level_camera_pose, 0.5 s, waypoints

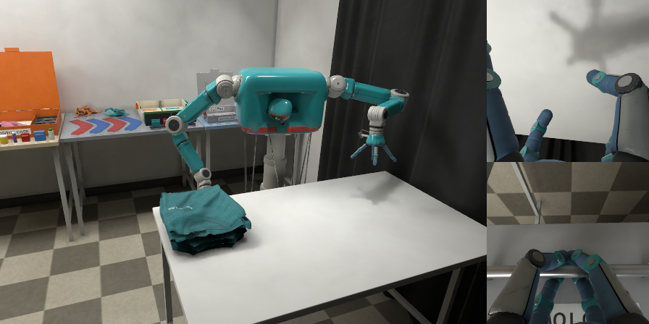R -134 941 1533, 24 76 -60, 85 -47 -26, 0, tips 0 -7 122, 4 0 123, 0 6 124, -4 0 122. L 618 612 1522, 4 99 -12, 25 11 96, 60, tips 0 37 123, 96 0 109, 0 -37 123, -90 0 114. Base. Camera 1615, 1 39 92, 100 -3 0
R467735633524576440585453474000t500500500i500500500m500500500r500500500 L655653630504599488525511596060t500500500i500500500m500500500r500500500 B500500500

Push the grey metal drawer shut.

R468734630524576440585454475000t500521484i467500469m500465469r530500473 Lr496500496
